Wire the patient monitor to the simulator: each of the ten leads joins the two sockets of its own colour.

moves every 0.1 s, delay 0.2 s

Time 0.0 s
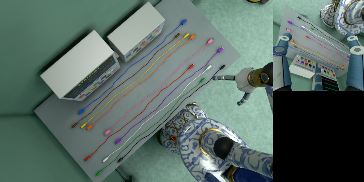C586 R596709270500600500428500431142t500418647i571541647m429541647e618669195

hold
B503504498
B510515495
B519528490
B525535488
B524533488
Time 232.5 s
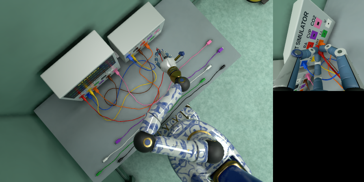C586 R528779321462553576524585452007t500492645i512504645m488504645e504728210

R481513510500487500500e504509521
R483519513500493501500m513497493e503513517
R487519512500497501500e501513511
R492514509e501511508
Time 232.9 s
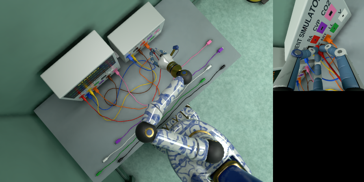C586 R520782323445553565535585460007t500492645i512504645m488504645e506730219

R496507505m512497494
hold
R500500500
hold
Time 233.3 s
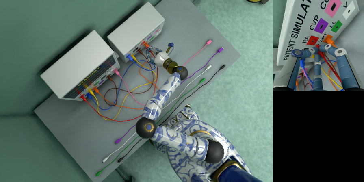C586 R516788327443552563535585461007t500492645i512504645m488504645e506735223

Ri485497492m515496492
R499499500t500503499i483496491m516495491
R498498501m517495490
R497498502
R496499503
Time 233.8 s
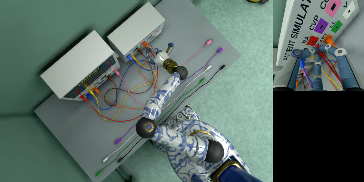C586 R516788328443552563535585461006t500492645i512504645m488504645e506735223

R496500504
R497500504t500502499
R497500504501500500500i483496490
R496499504
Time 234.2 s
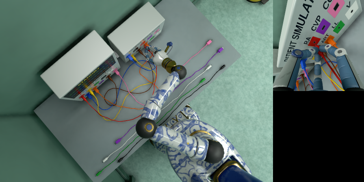C586 R514788329443552563535585461006t500492645i512504645m488504645e506734223

R496499504
R497499504i484496492
R497499504
R497498503
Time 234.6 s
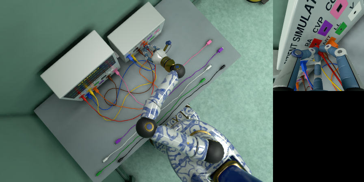C586 R512788330443552564535586462006t500492645i512504644m488504645e507734223

R497499503i483496491m516496491
R497500504
hold
Ri484496491
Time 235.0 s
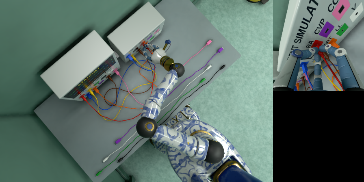C586 R512787332443552564535586462006t500492645i512504645m488504645e507734224

hold
hold
R498500502498500502500
R498500503495500505500
R499501503493500508500
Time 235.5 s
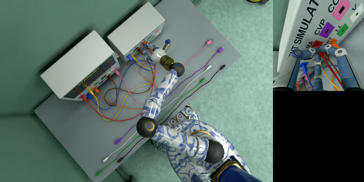C586 R512787332443552564535586462006t500493644i512504644m488504645e507734224

R500501503493500509500
R499501503i483496491m517495491
R498500502501500499500
R496500501506500493500
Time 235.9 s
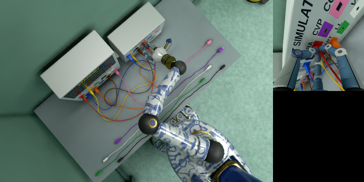C586 R512787332438551560527585455006t500493644i512504644m488504645e510730228

R496500501508500491500
R496500500508500491500
R497501501508500491500
R496501501508500491500
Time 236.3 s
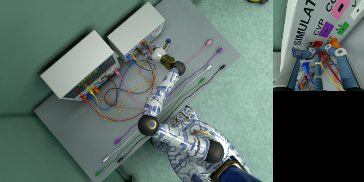C586 R511787332442552562532585459006t500493644i512504644m488504645e508731225

R496501501508500491500
R497501501
R498501502499500502500
R499500503495500507500
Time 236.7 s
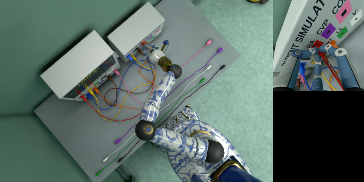C586 R511787332448552568544584468006t500493644i512504644m488504645e505735220

R500500503493500509500
R500500503494500507500m517495490
R499500503496500504500
hold
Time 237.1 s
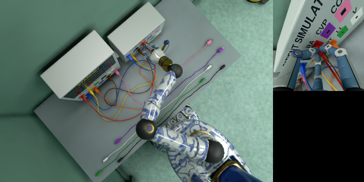C586 R511787332445552566538585464006t500493644i512504644m488504645e507732222

hold
R498500502500500501500
R499500502497500504500
R499500503494500507500
